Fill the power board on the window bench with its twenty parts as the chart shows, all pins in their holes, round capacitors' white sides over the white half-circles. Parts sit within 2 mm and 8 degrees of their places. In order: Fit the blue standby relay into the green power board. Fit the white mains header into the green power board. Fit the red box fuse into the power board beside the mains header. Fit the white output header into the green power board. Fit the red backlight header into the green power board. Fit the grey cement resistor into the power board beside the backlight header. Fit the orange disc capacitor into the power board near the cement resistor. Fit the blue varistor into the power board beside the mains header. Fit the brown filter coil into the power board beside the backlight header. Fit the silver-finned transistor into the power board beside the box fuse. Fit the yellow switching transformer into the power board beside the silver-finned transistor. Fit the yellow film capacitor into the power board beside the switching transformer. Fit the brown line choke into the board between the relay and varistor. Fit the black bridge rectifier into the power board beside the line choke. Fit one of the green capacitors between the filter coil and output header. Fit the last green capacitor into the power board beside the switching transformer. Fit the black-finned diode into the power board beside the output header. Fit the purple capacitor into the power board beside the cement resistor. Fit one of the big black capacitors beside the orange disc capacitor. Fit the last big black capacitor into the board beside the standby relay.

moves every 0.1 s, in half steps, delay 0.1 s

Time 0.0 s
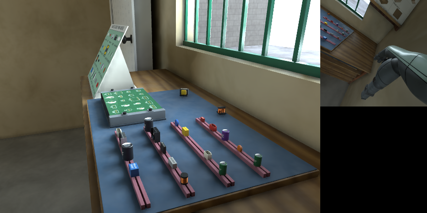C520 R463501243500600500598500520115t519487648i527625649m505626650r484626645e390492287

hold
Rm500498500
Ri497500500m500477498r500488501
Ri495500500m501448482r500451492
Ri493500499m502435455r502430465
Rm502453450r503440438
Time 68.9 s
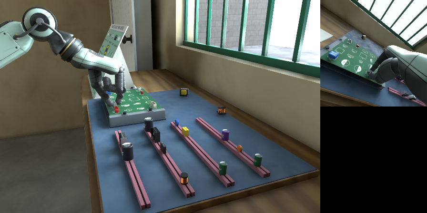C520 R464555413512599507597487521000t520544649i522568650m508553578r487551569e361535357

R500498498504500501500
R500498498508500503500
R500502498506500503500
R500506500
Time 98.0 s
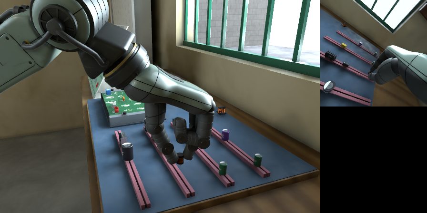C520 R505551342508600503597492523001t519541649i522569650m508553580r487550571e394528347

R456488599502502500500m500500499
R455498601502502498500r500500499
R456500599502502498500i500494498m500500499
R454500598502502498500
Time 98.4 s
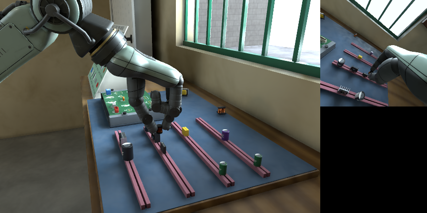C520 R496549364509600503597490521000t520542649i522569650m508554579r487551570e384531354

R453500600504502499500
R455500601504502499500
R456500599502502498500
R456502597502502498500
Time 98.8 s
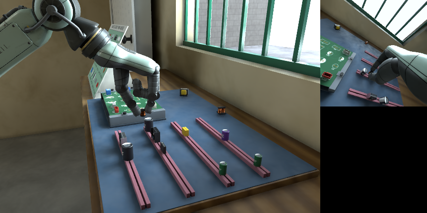C520 R485549386511599505598488519001t519542649i522569650m508554579r487551570e374533359

R458504595
R462506583502502500500
R468510570
R480518544502502500500
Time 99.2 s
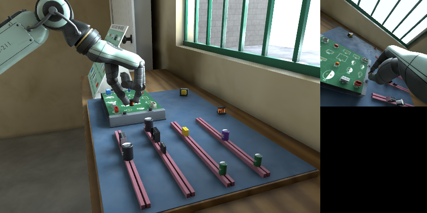C520 R477551404512599505598488517000t519542649i522569650m508554579r487551570e370534361

R491524521
R497516508
hold
hold
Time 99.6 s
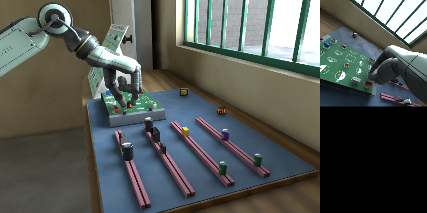C520 R476554407512599506598488516001t519542649i522569650m508554579r487551570e368534361

R500502500
hold
R500506498
R500508498
hold
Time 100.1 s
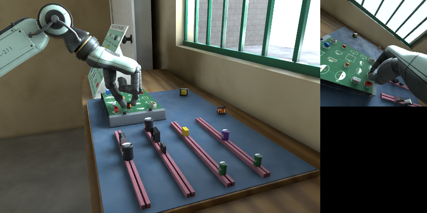C520 R476555407512599506598488516001t519542649i522569650m508554579r487551570e368534360

hold
hold
R500502500
R500504500t501505499i500495499
R500504500t500502500i500498500
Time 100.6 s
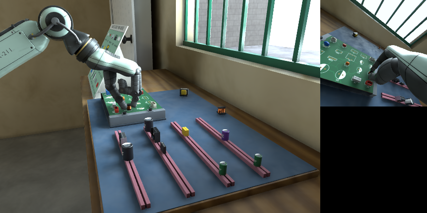C520 R476556407512599506598488516001t519542649i521569650m508554579r487551570e368534360

Rt500499500i500500499
Ri500501500
Rt500499500
Rt500499500i500501500
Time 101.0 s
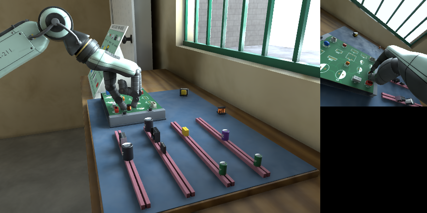C520 R476556407512599506598488516003t519540649i521571651m508554578r487551570e368534360

Rt500496500i499503500
Rt500494500i499505499
Rt500494500i499504500
Rt500495500i500502500
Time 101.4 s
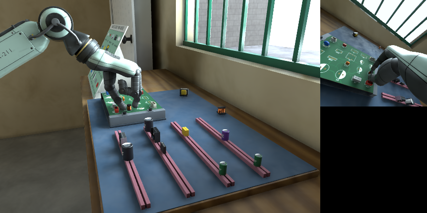C520 R476556407512599506598488516008t519537648i521574650m508554578r487551570e368534360

Rt500496500
hold
hold
hold
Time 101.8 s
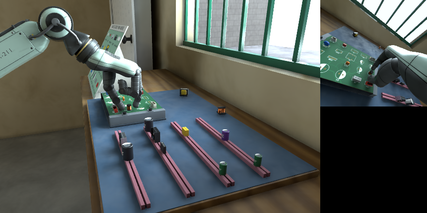C520 R476556407512599506598488516010t519535648i521575650m508554578r487551570e368534360

R501482494
R500466484500498500500t500495501i499503500m500500502r500499502
R502468456t500498501i499504500r500498506
R504480428498496502500t500500501m500497506r500498507
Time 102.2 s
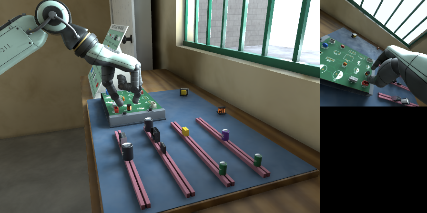C520 R476551402512599506598488517015t519531649i521577650m508553580r487550572e368534360

R507490410497496504500t500502500m500498506r500499506
R508496402497496506500m500500503r500500504
R508500402495496503500m500500503r500500503
R507502408495496503500m500500503
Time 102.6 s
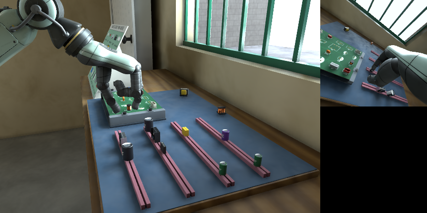C520 R477549381509600504597490521013t519533649i520579650m508552585r487549579e368534357

R505508420495496503500m500500503
R503512436m500501502
R502518460498498502500m500501502
R501522480
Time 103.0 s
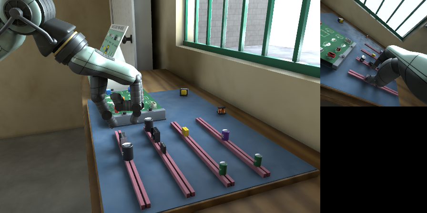C520 R478552367507600503597492523013t519533649i520579650m508552588r487549579e368534355

R501514492
R500504498
hold
hold
R498506500t500501500i500499500
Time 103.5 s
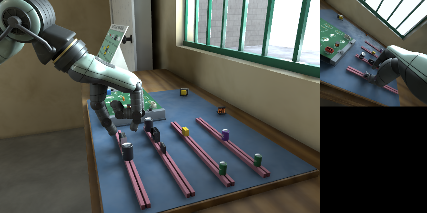C520 R478554366507600503597493523013t519533649i520579650m508552589r487549579e368534355

R498514500i500498500
R500518500
R500520500t500502500i500497500
R500516500
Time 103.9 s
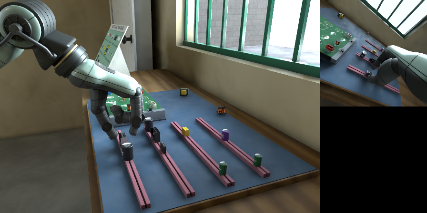C520 R478558366507600502597493523011t520535649i520577651m508552589r487549579e366534355

R500508500t500505499i501493499m500500499r500500499
R500502500t500501500i500498500m500500501r500500501
Rt500502499i500498499r500500501
Rt500500501i500499500r500500501
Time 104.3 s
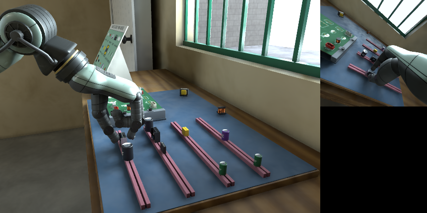C520 R478559366507600502597493523006t520537648i521573650m508552590r487548580e366534355

R500500500t500504500i501495500
Ri501496500
Rt500506500
Rt500501500
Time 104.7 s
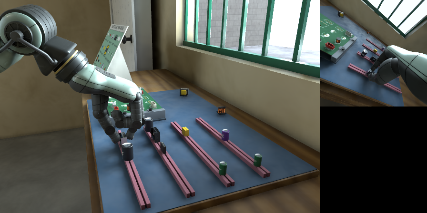C520 R478559366507600502597493523002t520540649i522570650m508552590r487549580e366534355

Rt500505498i500495498m500500498r500500498
Rt501505498i501493498m500499496r500500496
Rt501506498
Rm500500496r500500496
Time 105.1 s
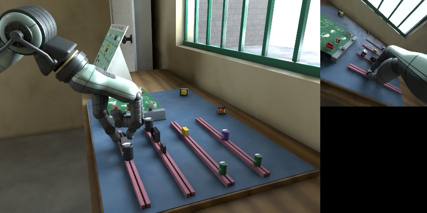C520 R478559366507600502597493523000t520541648i522569650m508552587r487549577e366534355

Rm500500496r500500497
Rm500500496r500500497
Rm500500496r500500497
hold
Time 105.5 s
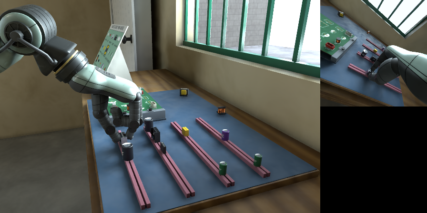C520 R478559366507600502597493523000t520541648i522569650m508552582r487549573e366534355

R500496500m500500497r500501497
R501478504
R502458512m500501498
R504450541r499502499
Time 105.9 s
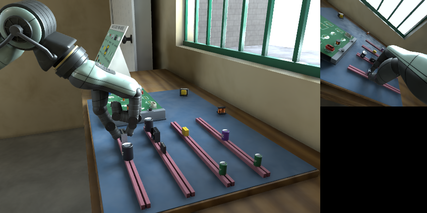C520 R478554367507600503597492523000t520541648i522569650m508552579r487550570e368534355

R508456572
R511470594
R513486605500502500500
R513496609
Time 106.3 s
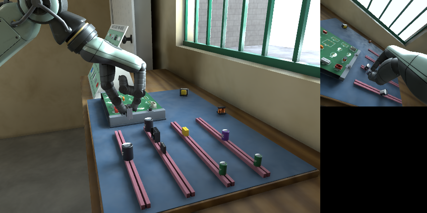C520 R481547386507600502597493523001t520541648i522569650m508553578r486551569e374533359

R511500609
R513500609502500498500
R513500607
R511500607
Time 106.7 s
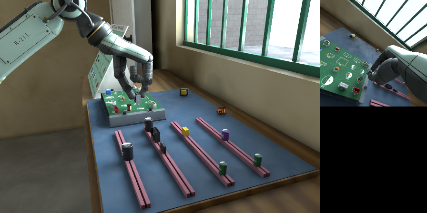C520 R483547410507600502597493522001t520541648i522569650m508553578r486551569e381531366

R512502603502500498500
R511506591
R508510574
R505516549502500500500
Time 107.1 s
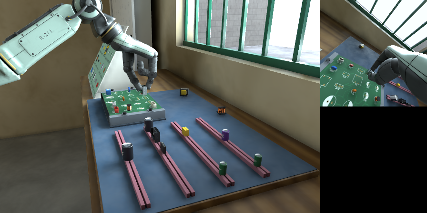C520 R486549430508600502597492522001t520541648i522569650m508553578r486551569e387529375

R503520525
R501516508
hold
hold
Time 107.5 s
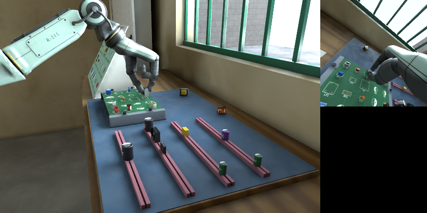C520 R486552434507600503597492521001t520541648i522569650m508553578r486551569e387528376

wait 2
R500502498
R500504498
R500506500
R500506500
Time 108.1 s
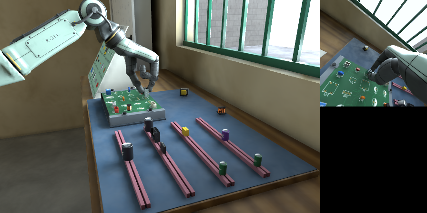C520 R486552434507600503597492522001t520541648i522569650m508553578r486551569e387528375

R500502500
hold
hold
R500502500
R500504500t501505499i500496499
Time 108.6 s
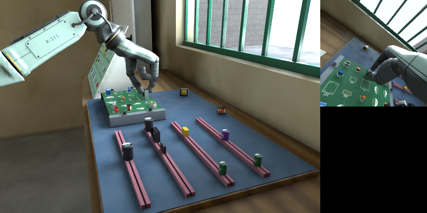C520 R486553434507600503597492522001t520541648i522569650m508553578r486551569e387528375

R500504500t500502500i500499500
Rt500499500i500501500
hold
Rt500499500i500501500
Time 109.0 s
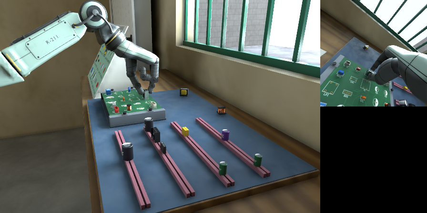C520 R486554434507600503597492522003t520540649i522570650m508553578r486551569e387529375

Rt500499500i500501500
Rt500497500i500503500
hold
Ri499503500m500500502r500499503
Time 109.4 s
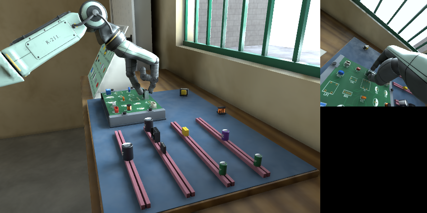C520 R486554434507600503597492522006t520537649i522572650m508553578r486551569e387529375

Rt500501500i499502500m500501504r500498506
Rt500501500i499502500m500500505r501498507
Rm500500505r501499506
Rm500501504r500499504
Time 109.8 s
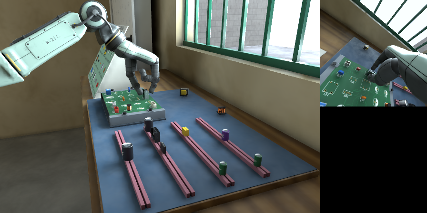C520 R486554434507600503597492522007t520538649i521575650m508553583r487549577e387529375

Rm500500503r500499503
Rm500500503
Rr500500501
Rm499500502
R500496500m499500502
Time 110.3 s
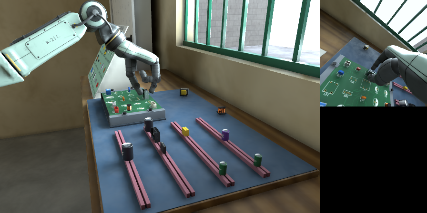C520 R486554434507600503597492522007t520538649i521575650m508553588r487548580e387529375

R500478500500502500500
R505460505500504500500t500498500i500502500m500499501
R535462527500514500500t500494500i499505500
R564474549498526502500t500491500i499508500
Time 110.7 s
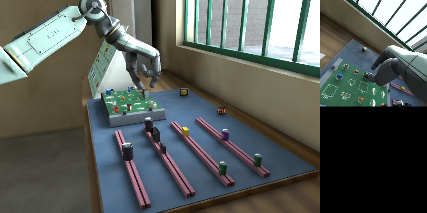C520 R489547436508600503598492516010t519536649i521577650m508552589r487548580e391526379

R576488559497530504500t500490500i499510500
R577496557500530502500i499508500
R568500550500528500500t500496500
R559500543500524500500
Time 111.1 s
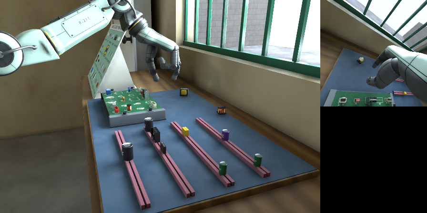C520 R505546448505600500600495494024t519526649i520587650m508552589r487548580e406514394

R553504542500522500500
R549510539500520500500
R542520532500518500500
R535528525500514500500
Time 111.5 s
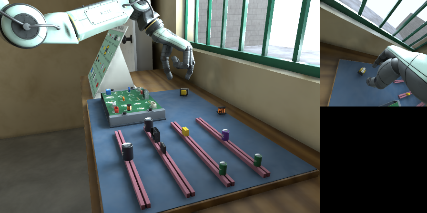C520 R516548456504600499598496479025t519526649i520587650m508552589r487548580e417500404

R526530518500510498500
R513532508500506498500
R504528503
hold
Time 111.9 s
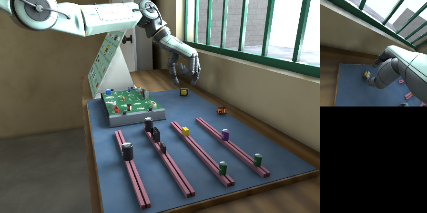C520 R519555459504600498596496474025t519526649i520587650m508552589r487548580e421494408

R500502500
hold
R500500500
R500504500i500499500
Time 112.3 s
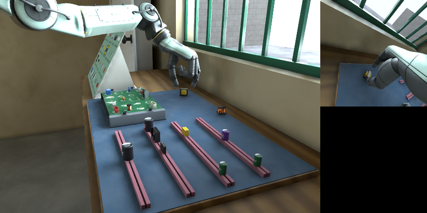C520 R519555459504600499596496474025t519526649i520587650m508552589r487548580e421494408

R500510498500502500500
R500516498500504500500t500501500i500498500
R500520500
R498518500t500504500i500496500
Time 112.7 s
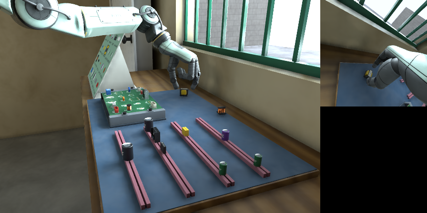C520 R519559459504600499596496472024t519526649i520586650m508552589r487548580e421493409

R498512500i500496499
R500508500t500506499i500493499m500500497r500500497
Rt500501500i500499500m500501500r501500500
Rt500502500i500498500r500500499
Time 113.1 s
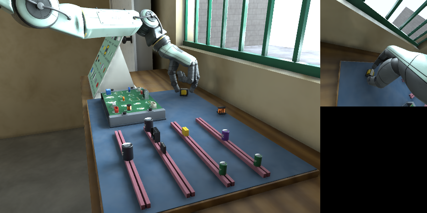C520 R519561459504600499596496472017t519531648i520581650m508552587r487548578e421492409

Rt500503500i500497500m500500498r500501498
Rt501505499i501494499m500500496r500500496
Rt501505499i501494499
Rt500505499m500500496r500500497
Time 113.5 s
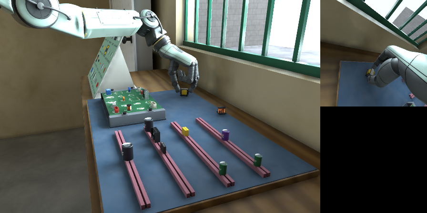C520 R519560459504600499596496472014t520533648i521579650m508553585r487548575e421493409

Rm500500496r500500497
Ri500496499r500500497
Rm500500496r500501497
hold
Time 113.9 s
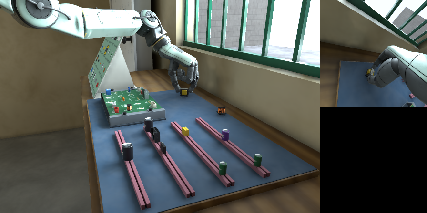C520 R519561459504600499596496472014t519533648i521578649m508553580r487549572e421493409

Rt501505499m500501497r500501498
Rr499501498
hold
R500496500
